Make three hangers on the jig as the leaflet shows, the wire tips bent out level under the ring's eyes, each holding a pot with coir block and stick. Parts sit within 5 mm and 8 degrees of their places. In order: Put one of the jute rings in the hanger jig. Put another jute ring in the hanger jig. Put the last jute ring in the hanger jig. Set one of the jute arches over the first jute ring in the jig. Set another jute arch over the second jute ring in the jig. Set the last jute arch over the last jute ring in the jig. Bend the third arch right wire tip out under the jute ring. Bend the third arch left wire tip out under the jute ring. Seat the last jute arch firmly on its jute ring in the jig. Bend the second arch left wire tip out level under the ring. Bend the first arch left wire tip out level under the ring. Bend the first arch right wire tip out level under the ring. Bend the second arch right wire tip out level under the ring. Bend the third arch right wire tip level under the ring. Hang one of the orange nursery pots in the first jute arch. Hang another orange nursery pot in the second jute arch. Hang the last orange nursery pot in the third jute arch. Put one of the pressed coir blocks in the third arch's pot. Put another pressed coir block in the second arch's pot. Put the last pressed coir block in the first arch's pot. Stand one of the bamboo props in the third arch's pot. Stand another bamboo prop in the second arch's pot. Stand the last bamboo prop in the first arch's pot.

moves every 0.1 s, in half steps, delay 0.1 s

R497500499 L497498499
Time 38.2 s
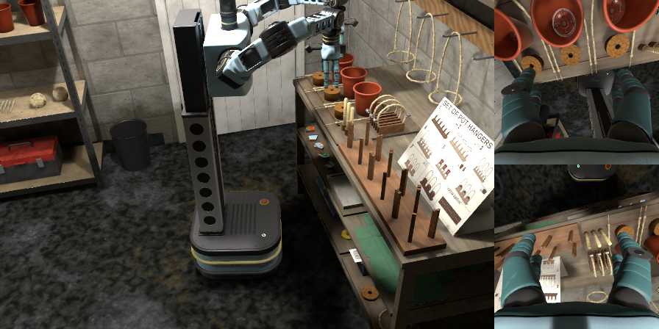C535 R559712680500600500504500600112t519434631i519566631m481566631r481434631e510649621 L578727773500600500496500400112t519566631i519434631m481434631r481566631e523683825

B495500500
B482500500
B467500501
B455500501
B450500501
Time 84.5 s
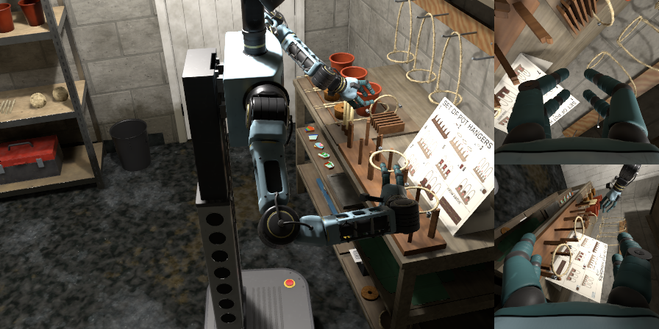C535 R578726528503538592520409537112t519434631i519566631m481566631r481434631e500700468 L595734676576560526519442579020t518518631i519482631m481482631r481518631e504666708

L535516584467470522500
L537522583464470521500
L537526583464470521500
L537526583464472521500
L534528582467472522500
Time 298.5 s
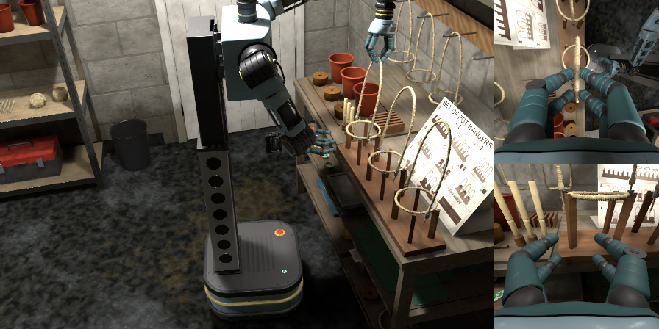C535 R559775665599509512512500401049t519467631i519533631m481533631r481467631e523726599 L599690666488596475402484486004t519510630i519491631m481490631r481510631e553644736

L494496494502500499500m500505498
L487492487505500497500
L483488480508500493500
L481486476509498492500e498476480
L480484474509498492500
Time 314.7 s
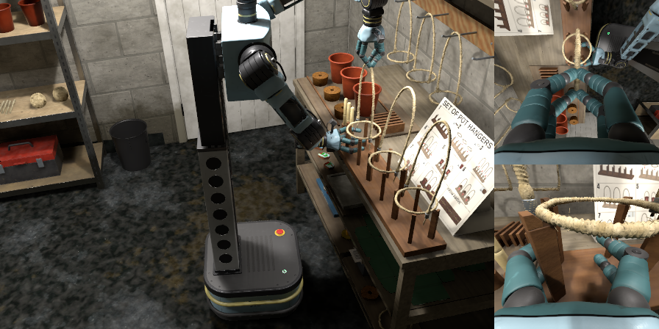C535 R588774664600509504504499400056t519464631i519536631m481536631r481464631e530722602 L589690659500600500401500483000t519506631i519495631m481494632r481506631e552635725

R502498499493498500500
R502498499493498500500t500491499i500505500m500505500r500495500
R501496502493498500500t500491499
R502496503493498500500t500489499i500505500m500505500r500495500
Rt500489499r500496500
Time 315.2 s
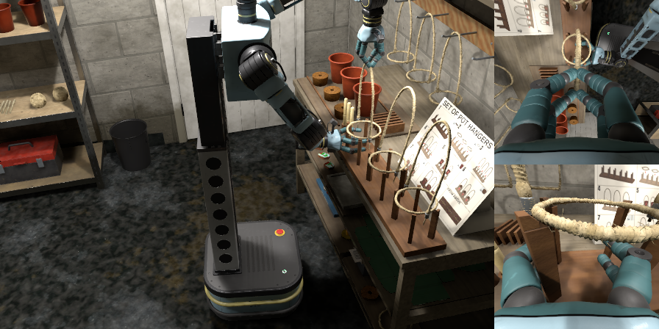C535 R588773663600508505506494400068t519459631i519543631m481543631r481457631e531721601 L589689658500600500401500484000t519506631i519495631m481494632r481506631e552635725

R501498506496496500500t500487499i500504500m500504500r500495500
Rt500487499i500504500m500504500r500496500
R501498506497496499500t500486499i500505500m500505500r500495500
R501498506497496499500t499486499r500496500
R501498506497494499500t499486498i500505500m500505500r500494500
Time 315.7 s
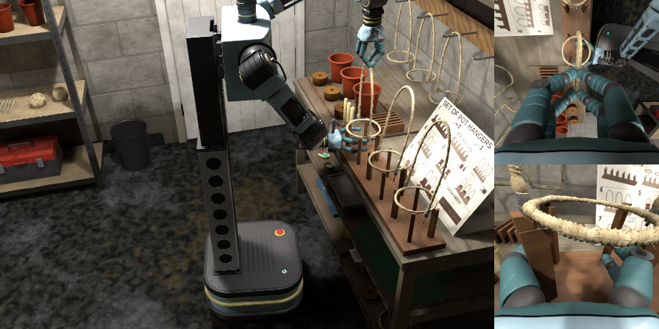C535 R589773664599508507508492401084t518449631i519549631m481549631r481449631e532721600 L589689658500600500401500484000t519506631i519495631m481494632r481506631e552635725

Rt500488498 L499504505
R501498506497494499500t501487497i500505500m500505500r500495500
Rr500497501
R502496503497496499500r500498501 Lt500493497i500511495m500510495r500490496
Rt501502501r500500501 Li500512494m500512494r500488495
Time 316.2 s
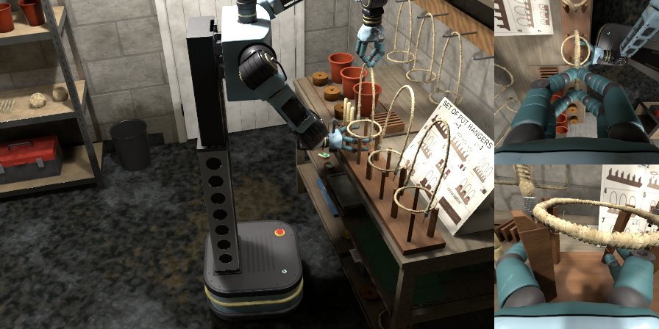C535 R589773665599508510511490401103t518434628i519554631m481554631r481442631e533720600 L589690659500600500401500484000t519505631i519496631m481495631r481505631e552635726

Rt500509502r500502500 Lt500495498i500508496m500510496r500491496
Rt500510502r500503500 Lr500490496
Rr500503500 Lt500494497i500510495m500512495r500489495
Rr500503500 Lt500495498i500510496m500511495r500490496
Rt500502501 Lm500510495
R499502503t500502501 Lt500494497i500510495
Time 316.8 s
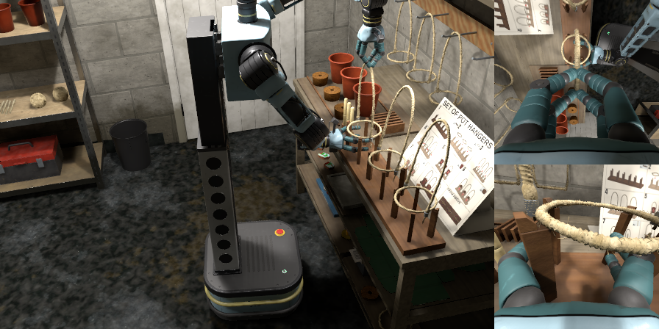C535 R589773665599509511512490401095t519443630i519554631m481554631r481445631e533720600 L589690659500600500401500483000t519506631i519494632m481494632r481506632e552635726

R502506508t500502501 L500500500t500493497i500512494m500512494r500488494
R504510511t500504501i500497501m500496501r500504501 L501500502t500492496i500513493m500514493r500487493
R505516509t500509501i500488501m500487501r500513501 L504500502500502500500i500514493m500515493r500486493
R500518504501502502500t500516501i500476501m500475501r500524501
R497518499503506501500t500526498i500461495m500461495r500539495 L502498503t500495498i500509496m500510495r500490496
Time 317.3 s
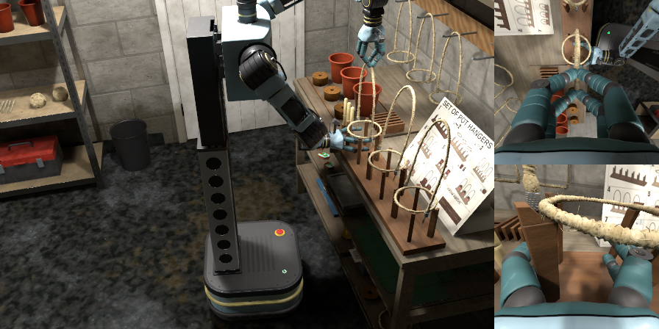C535 R590775666599508511511490401081t519451632i519548632m481547632r481453632e532721602 L590690659500600500401500484000t519506631i519495631m481494632r481505631e552636726

R496514498504508500500t500495499i500501499m500502499r500494499
R497508495504508500500t500493499i500513499r500487499
R499504494503506501500t500493499i500517500m500517500r500482499 L500500500
R497502495r500493499 Lt500493497i500511495m500512494r500489495
R496500498500504500500r500499500 Lt500494497i500509495m500511495r500490495
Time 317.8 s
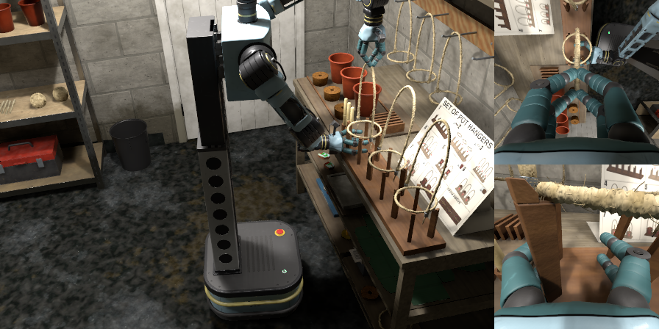C535 R590777666599509506507492401070t519456631i519542631m481542631r481455631e530722605 L591690659500600500401500484000t519505631i519496631m481494632r481506632e552636726

R497496499r500501500 Li500510496m500512495r500489495
R497492499r500502500 Lt500493497i500511495m500513494r500488494
R497492499 Li500513494m500514493r500486494
R499490498 Lt500494498i500510495m500511495r500490495
R500490500 Li500509496
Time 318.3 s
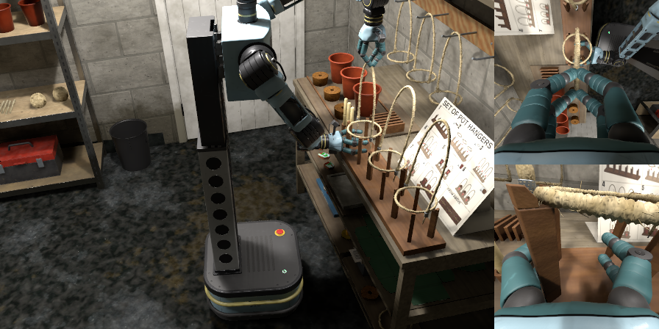C535 R590776665600509505505492400070t519457631i519543631m481543631r481457631e530722605 L591689660500600500401500484000t519506631i519495631m481494632r481505632e552636726

R500492500
hold
Lr500490496
Rt500500501 Li500509496r500491496
Lt500494497i500510495m500511494r500490495
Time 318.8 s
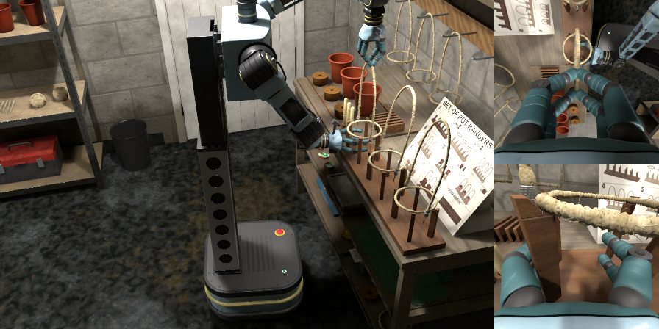C535 R590776665600509505505492400070t518456631i519543631m481543631r481457631e530722604 L590689660500600500401500484000t519506631i519495631m481495632r481505631e552636726

Lt500495498i500510496m500510496r500491496
Rt501501500 Lm500511495
Li500509496
Rt501502500 L497504499r500491496
L497506499i500508496m500508496r500492496
L497508499i500509496m500510496r500490496
L497510499
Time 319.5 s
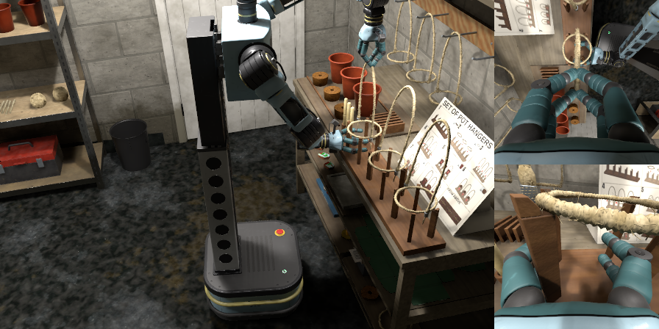C535 R590776665600509505505492400070t519457631i519543631m481543631r481457631e530722605 L591689660500600500401500484000t519506631i519495631m481495631r481505631e552636726

L497512499i500508496m500509496r500491496
Rt500502499 L497512499i500509496m500510495
L498512501
hold
hold
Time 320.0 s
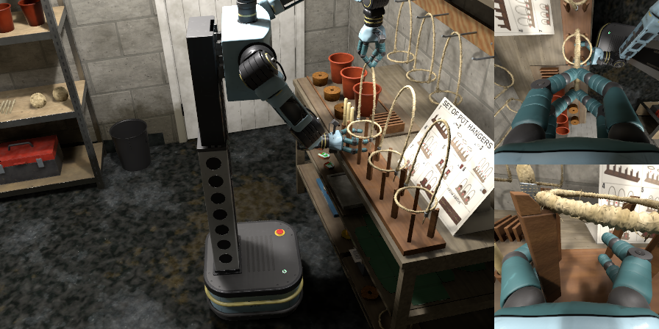C535 R590776665600508505505491401069t518458631i519543631m481543631r481457631e530722605 L591690659500600500401500484000t519506631i519496631m481494632r481505631e552636726

hold
Rt501498500
hold
Rt500494501i500503500m500503500r500497500
R499496503500494500500t500493501 L497504502
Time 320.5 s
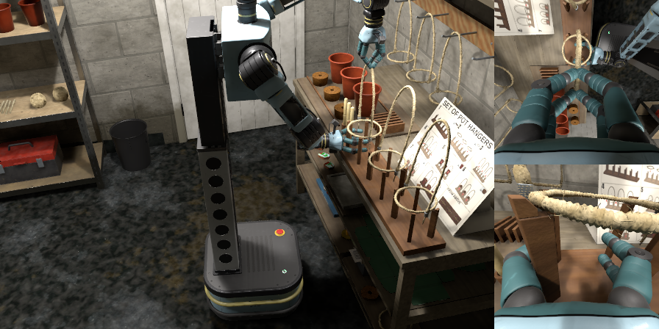C535 R590776665600509505505492400068t519459631i519544631m481543631r481457631e530722604 L591691659500600500401500484000t519506631i519496631m481495631r481504631e552636726

R501496502500490500500t500491500i500504500m500504500r500496500 L496504505
R502494503500488500500t500490500i500504500m500504500r500496500 L497504506
R500494504500488500500t500487499i500505500m500505500r500495500 L496504509
R500494504500490500500t500486499m500505500r500495500
R501494506500492500500t500484498i500505500m500506500r500493500 L498506508
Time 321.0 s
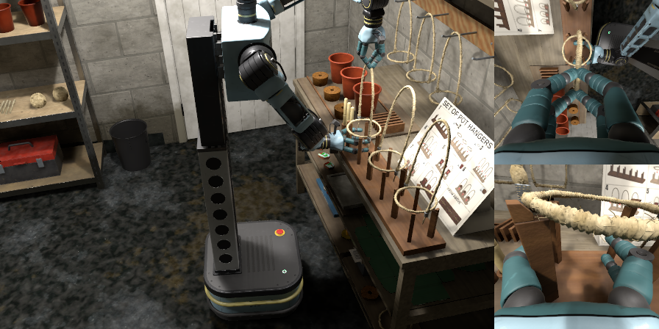C535 R590775665599508511511492401079t518454632i519549631m481548631r481451631e532721602 L590691660500600500401500484000t519507631i519495632m481495631r481504631e552636727

R501492506500492500500t500484497i500505500m500505500r500493500 L498506508t499493497
Rt501486497
R500494504501494502500t501488497r500497500
Rt501494499i500499500m500499500r500501501 L497506506
Rt500506501i500492501m500492501r500509502
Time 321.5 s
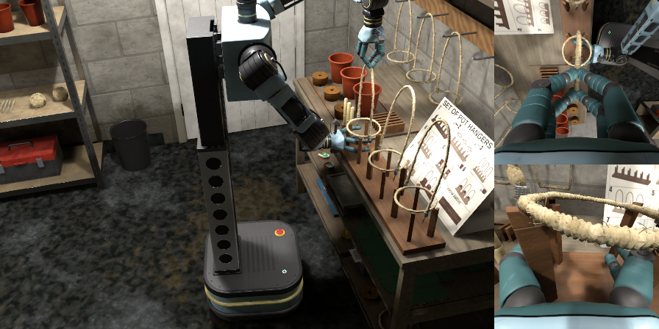C535 R591774666599509515515492402096t518441631i519554631m481554631r481443631e533720600 L590691660500600500401500484000t519506631i519495632m481495631r481505631e552636727

Rt500510502i500490501m500490501r500512502
Rt500508501r500510501
R500500500500500500500t500506500i500495500m500494500r500507500
Rt500504500i500496500m500495500r500506500 Lt500495498
Rt500504500i500495500m500495500r500506500
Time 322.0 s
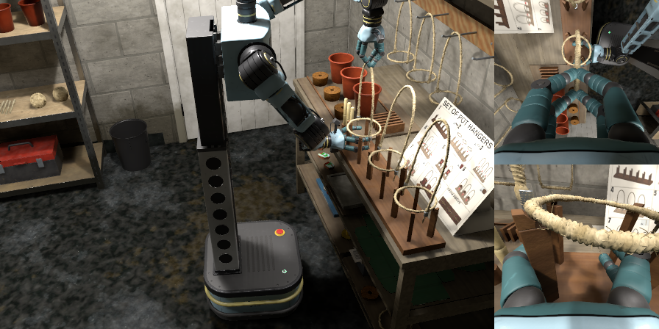C535 R591774666598509515516492402076t518452632i519544632m481544632r481453632e533720599 L590691661500600500401500484000t519505631i519495631m481495631r481505631e552636727

R498500497500504500500t500501500i500498500m500499500r500502500
R495500496500512500500t500498500i500502500m500503500r500497500
R491500493500522500500t500497500i500504500
R488500491500528500500i500503500
R486500492500528500500t500500499i500498499m500498499r500502499
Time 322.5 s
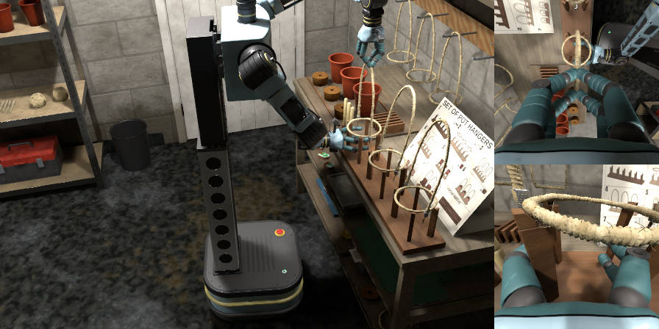C535 R590774665599509508508492401076t518451632i519544632m481543632r481453632e532721601 L590691661500600500401500484000t519505631i519496631m481495631r481505631e552636727

Rt500505500i500492499m500493499r500509500
R493500500500512500500t500506500i500490499m500490499r500511500
Rt500508500i500489499m500488499r500512500
R498500501t500509499i500488498m500487498r500513498
R501500502500498500500t500502499i500506500m500506500r500498499e506494503
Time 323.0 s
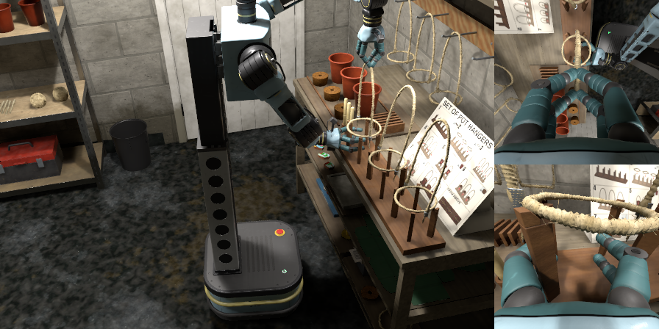C535 R588774665600509496497493400055t518460632i519532631m481531631r481464631e529722606 L590691661500600500401500484000t519505631i519496631m481495631r481505631e552636727

R503500501500496500500r500494499
Rt500497500r500491500
Rr500496500
R498500501500498500500
hold
Rm500501500
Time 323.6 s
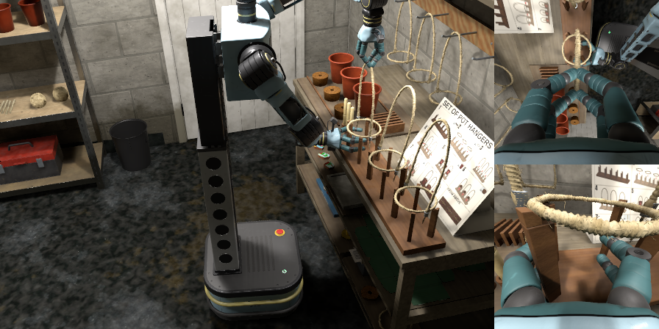C535 R589774665600509498499492400065t518459631i519541631m481540631r481458631e530722606 L590691661500600499401500484000t519505631i519496631m481495631r481505631e552636728

R499500498
hold
L499506498
L499504498
L499500498
L499496498
L500494496
L498492497
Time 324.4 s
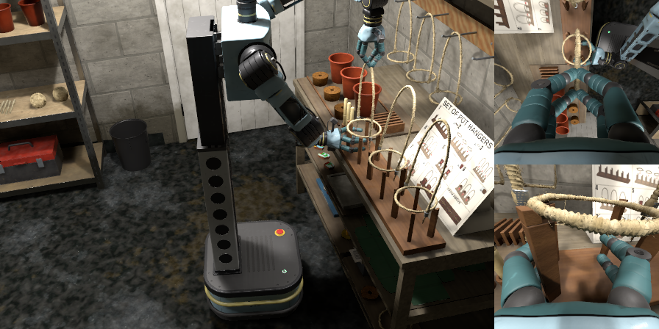C535 R589774665600509498499492400065t518459631i519541631m481541631r481458631e530722606 L590690661500600500401500484000t519505631i519495632m481495632r481506632e552636727

L498490497
L496488498
L496490498t500493497i500511495m500511495r500488495
L499490498i500513494m500513494r500487494
L499494498t500492496i500514493m500514493r500486493
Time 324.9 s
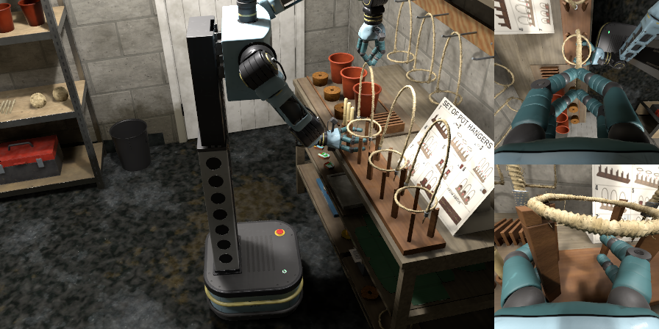C535 R589774665600509498499492400065t518459631i519541631m481541631r481458631e530722606 L590688660500600500401500484000t519506631i519495632m481495632r481506632e552635726

Lt500491496r500485493
L497498499t500490495i500516491m500516492r500484492
Lt500492496i500513493m500513493r500486493
Lt500498498i500505497m500505497r500494497
Lt500498499r500495497
R496498500 L496498500t500498499i500505497
R488500503 L489490497t500505500i500497499m500497499r500503499
R475500505 L476480495t500518501i500482501m500482501r500518501
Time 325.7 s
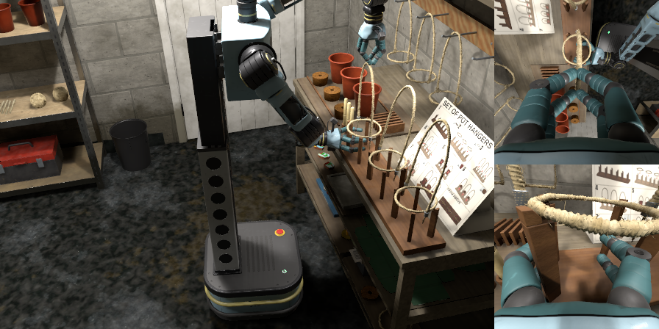C535 R589774665600509498499493400065t518459631i519541631m481541631r481458631e530722606 L590688660500600500401500484000t519507631i519494631m481494631r481506631e552635726

R467500508 L455482491t500522500i500473500m500473500r500527500e490480506
R461500509 L435490487t500522500i500476500m500476500r500524500
R455498510 L416500484t500513499m500486499
R449498512 L408504482r500506499
R442496511 L414506484t500501500
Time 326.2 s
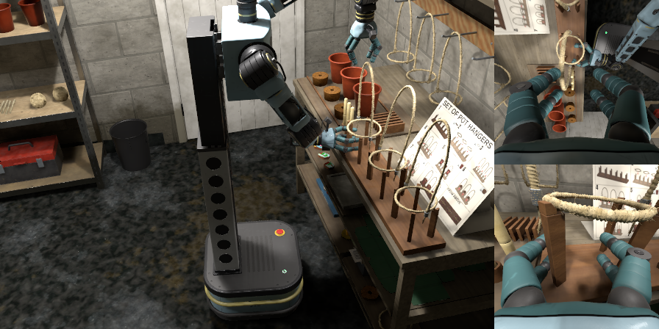C535 R582774667600509498499493400065t518459631i519541631m481541631r481458631e527723607 L579686658500600500401500484050t519534631i519467631m481467631r481533631e549631729

R439492506 L429506486
R437480495 L453504491t500499500i500501500m500501500r500499500
R437472484t500506500i500494500m500494500r500507501 Lm500501500
R447468478t500512500i500488500m500488500r500513501 L489500497
R456470477t500512500m500488500r500512500
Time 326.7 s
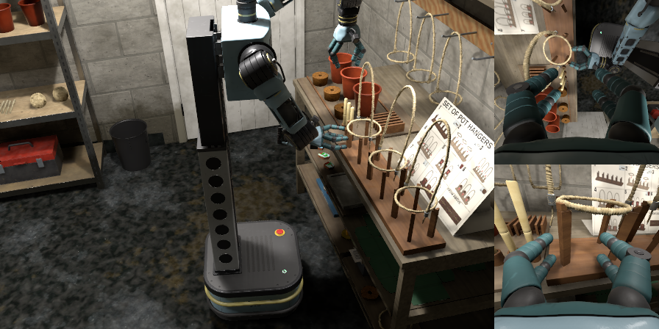C535 R570772667600509499499492400063t518460631i519540631m481540631r481460631e525725605 L569687656500600500401500484051t519533631i519466631m481467631r481533631e549630730

R472478484t500512500i500488500m500488500r500512500
Rt500512500i500488500m500488500r500513500
Rt500503499i500495499m500496499r500505499
Rt500512496i500481494m500481494r500518494
Rt500503499i500495499m500495499r500506499
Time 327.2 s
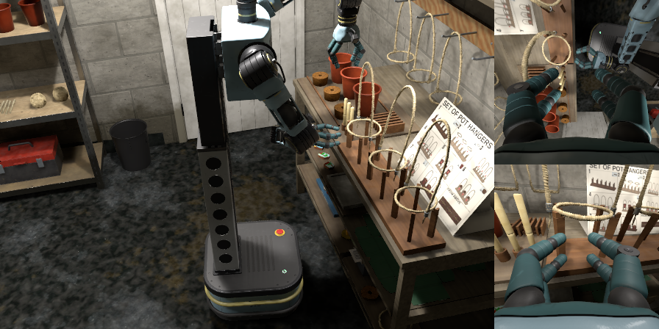C535 R565768664600509498499493400029t518478631i519523631m481523631r481477631e525725601 L568687656500600500401500484050t519533631i519467631m481467631r481533631e549630730

Rt500513497i500482494m500482494r500519494
Rt500499502i500503502m500503502r500497502
Rt500505499i500491498m500491498r500508498 B497498502
Rt500495502i500508503m500508503r500491503 B488491510
B476481519
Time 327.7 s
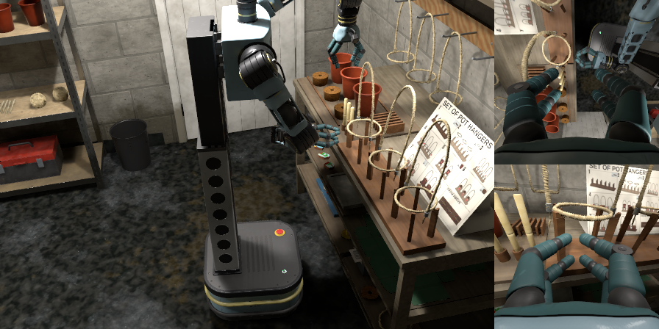C535 R565768664600509499499492400009t518486630i519511629m481512628r481489629e525725600 L568687656500600500401500484050t519533631i519467631m481467631r481533631e548630730

Rm500508503 B466472527
B459467532
B457465534
B461468532
B468474526
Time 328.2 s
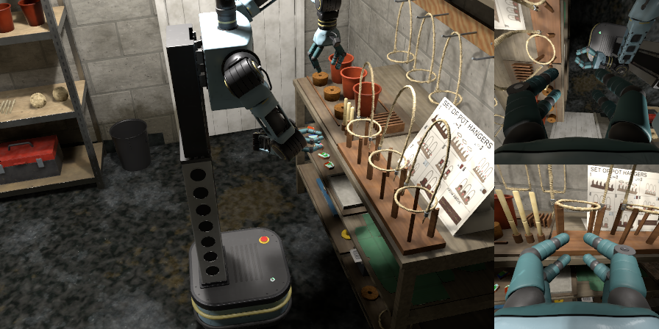C535 R542767656599508510511493401019t518483631i519518631m481518631r481482630e510725588 L547686648500600500404500473050t519533631i519467631m481467631r481533631e517630719

B479483517
B491493508
R503502505
hold
hold
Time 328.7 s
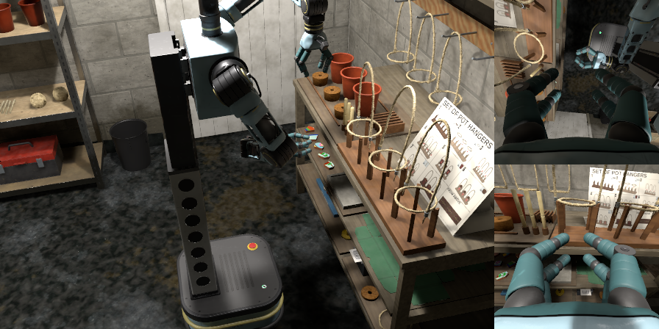C535 R536768653599509514515492401019t518482631i519518631m481518631r481482631e507725584 L541687646500600500405500469050t519533631i519467631m481467631r481533631e510631716

hold
L491496493
hold
hold
hold
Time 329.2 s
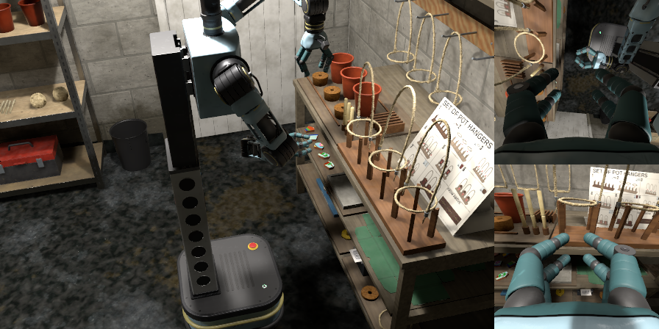C535 R536768653599509514515493401019t518482631i519518631m481518631r481482631e507725584 L541687645500600500405500469050t519533631i519467631m481467631r481533631e510630715

R498504501 L498504501
R497516499e500516500 L497516499e500516500
R497534499e500534500 L496532498e500534500
R497550499e500550500 L497550499e502550499
R500556500e500556500 L497556499e502558499
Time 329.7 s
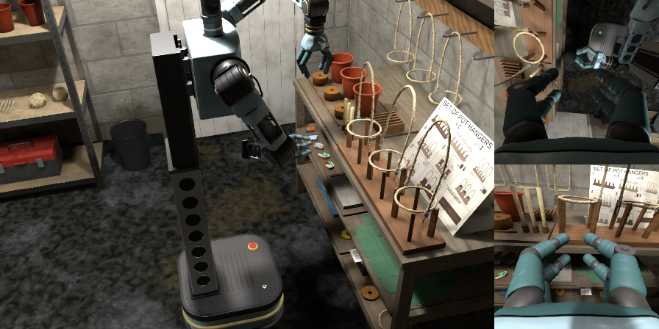C535 R536771653599509514515492401019t518482631i519518631m481518631r481482631e507729584 L541690646500600500405500469050t519533631i519467631m481467631r481533631e510635715

R500554500e502556499 L498554501e500558500
R497540499e503546498 L497540499e500546500
R497522499 L497522499
hold
hold
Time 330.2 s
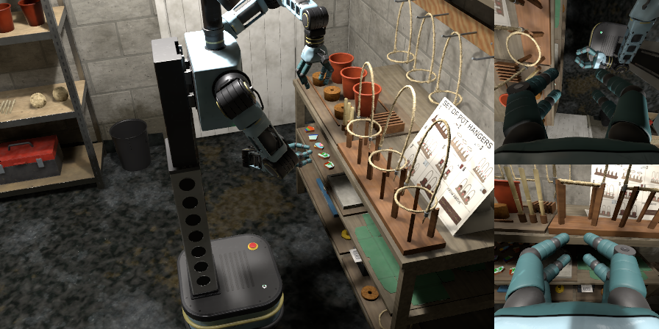C535 R536780653599509514515492401019t518482631i519518631m481518631r481482631e507737584 L541699646500600500405500469050t519533631i519467631m481467631r481533631e510643715

hold
hold
R502502496502502503500
R514510489512508512500
R535522477524518525500
R557534459542530540500e518492471
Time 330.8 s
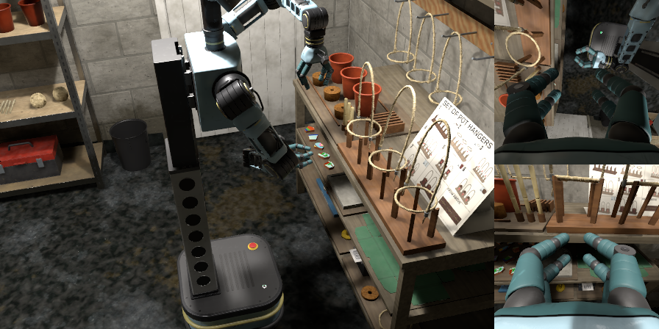C535 R538782652598514511511499401019t518482631i519518631m481518631r481482631e507737583 L541699646500600500405500469050t519533631i519467631m481467631r481533631e510643715

R576544444563546556500e526488457
R590546433587564565500e531482447
R596540427612584571500e533478434
R593526429631602573500e532472421
R573512434644618575500e526468410
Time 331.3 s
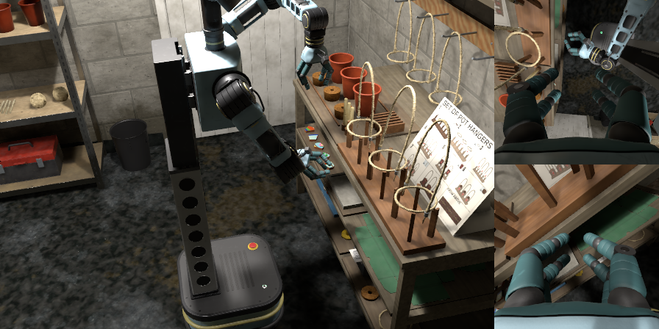C535 R556792638582557491457551426019t518482631i519518631m481518631r481482631e513734572 L541699646500600500405500469050t519533631i519467631m481467631r481533631e510643716

R543496447648630578500e518466404
R520472463647638580500e509462402
R509436483641642582500e504458400
R507396500637642582500e499454403
R509360511628636583500e495450408
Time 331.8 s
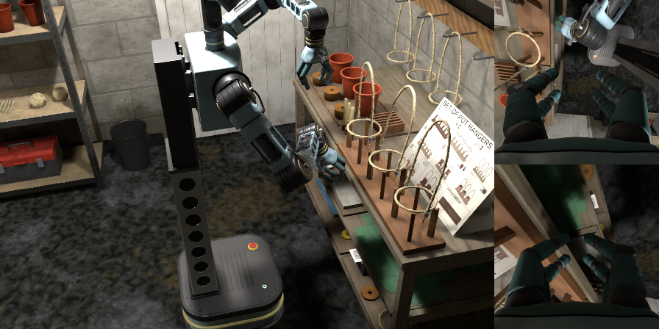C535 R561786631536592516417524550019t518482631i519518631m481518631r481482631e515726551 L541699645500600500405500469050t519533631i519467631m481467631r481533631e510643716

R511332514618624582500e490448413
R509316516607608579500e488446421
R504316511595592574500e487448431
R500328507581572566500e487452443
R494352506567554558500e489460453
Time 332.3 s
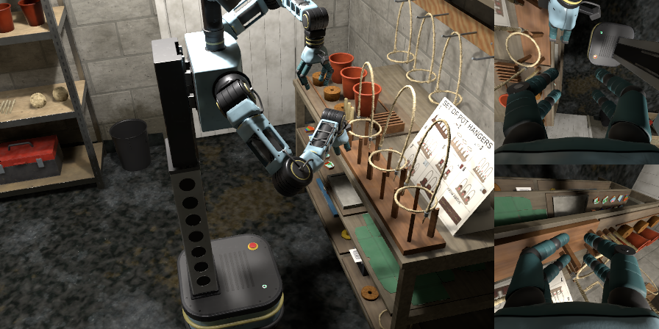C535 R563750634519576562484440578019t518482631i519518631m481518631r481482631e512715535 L541699645500600500405500469050t519533631i519467631m481467631r481533631e510643716

R493384504550538545500e490470467
R492422502533524532500e493480481
R492458502517512518500
R495484503
hold
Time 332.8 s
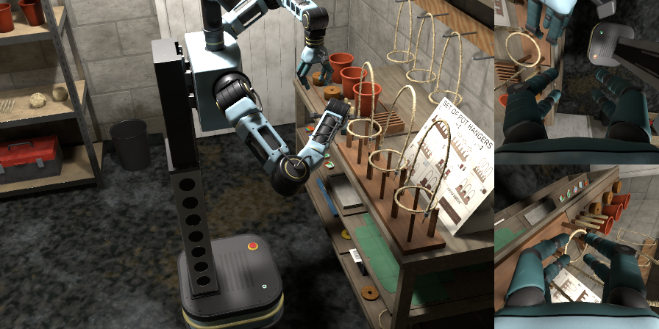C535 R562733635517564575512423563019t518482631i519518631m481518631r481482631e511711531 L541699645500600500405500469050t519533631i519467631m481467631r481533631e510643716

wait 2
R497500502500500500500
hold
L499500503500502500500
L503506510503506498500
L511516519506516494500
L521528532509526492500
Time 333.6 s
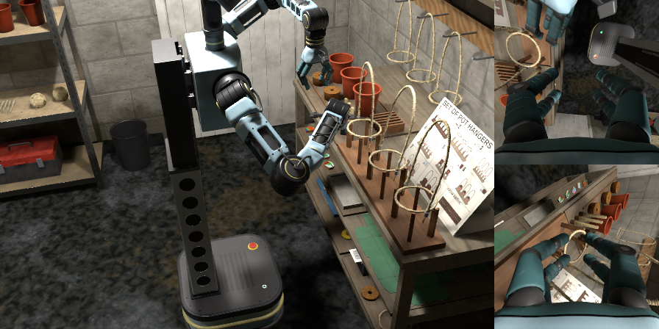C535 R562733635516563576512423562019t518482631i519518631m481518631r481482631e511711531 L541700646500600501404501471050t519533631i519467631m481467631r481533631e510643716

R498498501 L530538543513538490500e509528516
L540550556519550489500e511536519
L547560568525562488500e511544523
L549570580532574488500e511548526
L551578591539586491500e510556529
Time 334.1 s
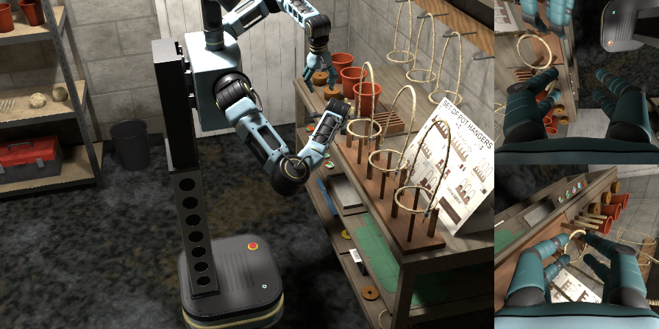C535 R562733635516563576512423562019t518482631i519518631m481518631r481482631e511711531 L548708655508599509400508498050t519533631i519467631m481467631r481533631e511648719

L551584598548596495500e508560530
L549590603556604500500e507568531
L544592606563612505500e503572533
L538594608572618511500e498576536
L528592607580622518500e494580536
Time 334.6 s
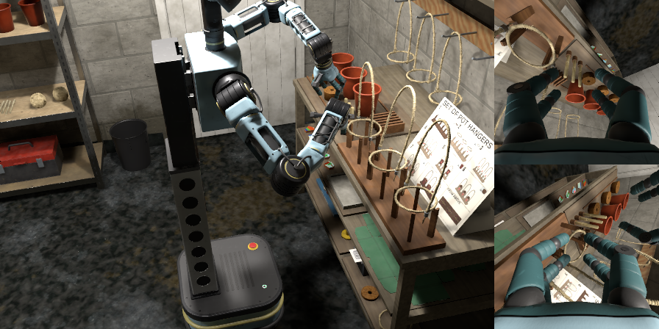C535 R562733635516563576512423562019t518482631i519518631m481518631r481482631e511711531 L560725675524592530422500563050t519533631i519467631m481467631r481533631e513661726

L518590601589624524500e487584540
Re502502503 L508588593594624530500e481586539
L496582584600624536500e476586535
L486576571606622542500e468586537
L473570557611616543500e465582535
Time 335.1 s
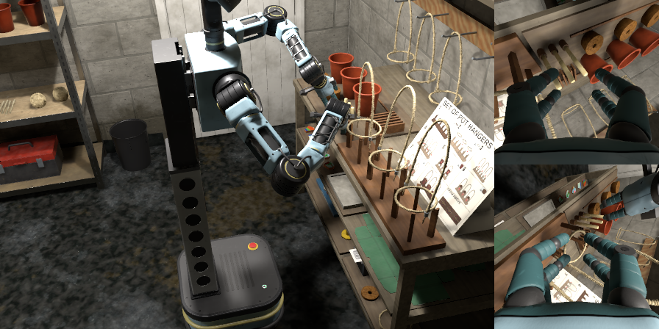C535 R562733635516563576512423562019t518482631i519518631m481518631r481482631e511711531 L565743695547573550499444583050t519533631i519467631m481467631r481533631e510677734

L464562545614612544500e459578533
L453554530614604544500e455574531
L446544518615598541500e450570529
L439536506613590538500e448566526
L435526496611582535500e447558524
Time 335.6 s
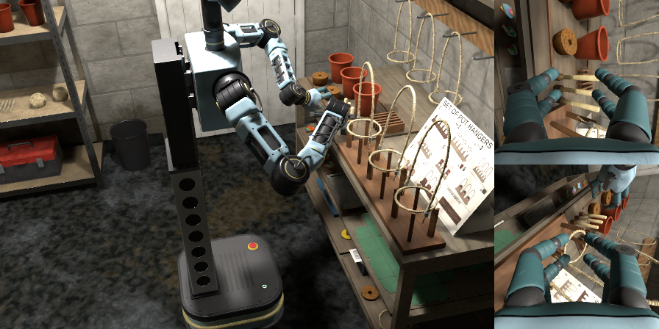C535 R562733635516563576512423562019t518482631i519518631m481518631r481482631e511711531 L558756704572547551561422486050t519533631i519467631m481467631r481533631e499695742

L433518488605574529500e449552521
L432510482599566523500e451544519
L432504480592556518500e453538518
L434498479584548513500e455534515
L438494478575542509500e460526512
